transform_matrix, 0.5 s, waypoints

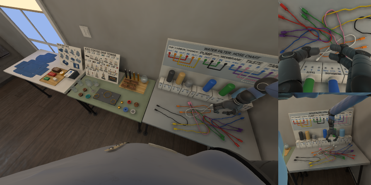R 502 -659 201, 2 -2 -100, 28 96 -1, 26, tips 0 -25 159, 15 23 160, -15 23 160. Base. Head 4 55. Camera 126 -6 964, 57 5 -82, 7 -100 -1
matrix: -0.960 0.279 0.018 0.502 0.279 0.960 -0.019 -0.659 -0.023 -0.013 -1.000 0.201; gripper: 0.026; thumb: 0.000 -0.025 0.159; index: 0.015 0.023 0.160; middle: -0.015 0.023 0.160
base: 0.000 0.000 0.000
head: 0.069 0.956

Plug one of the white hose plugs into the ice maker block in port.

matrix: -0.958 0.287 0.007 0.495 0.287 0.958 -0.003 -0.659 -0.008 -0.001 -1.000 0.202; gripper: 0.025; thumb: 0.000 -0.024 0.159; index: 0.015 0.023 0.159; middle: -0.015 0.023 0.159
base: 0.000 0.000 0.001
